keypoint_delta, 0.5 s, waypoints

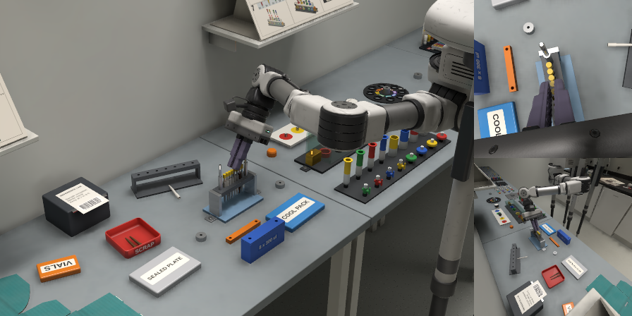R -10 915 1519, -37 84 -39, -73 -1 68, 6. Base. Camera 1038, 0 51 86, 100 0 0

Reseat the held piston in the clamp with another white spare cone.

R500503500511500490489499510
